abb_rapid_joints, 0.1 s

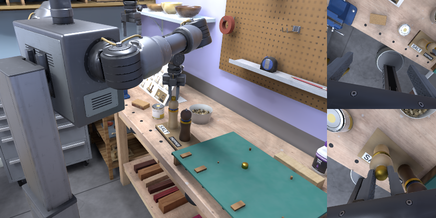R joints 96 -2 -112 73 -71 12 -46, 559 -19 202, 0 0 -100, 53 -85 0, 24. L joints 136 26 -130 88 -75 40 144, 555 289 468, 0 0 -100, 0 -100 0, 110. Torso joints 919. Base. Camera -319 -783 725, 65 61 -45, 69 -72 1
T_ROB_R: MoveAbsJ [96.3,-2.2,-111.5,73.5,-70.8,11.9,-45.8], vmax, fine, tool0;
T_ROB_R: g_MoveTo 24.5;
T_ROB_L: MoveAbsJ [135.6,25.7,-130.2,88.5,-74.9,40.5,143.6], vmax, fine, tool0;
T_ROB_L: g_MoveTo 110.0;
Set_torso [919.1];
Set_base [0.0,0.0,0.0];

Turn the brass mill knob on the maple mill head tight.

T_ROB_R: MoveAbsJ [96.2,-2.3,-111.5,73.3,-71.0,11.9,-15.4], vmax, fine, tool0;
T_ROB_R: g_MoveTo 0.0;
T_ROB_L: MoveAbsJ [135.6,25.7,-130.3,88.4,-74.9,40.5,143.5], vmax, fine, tool0;
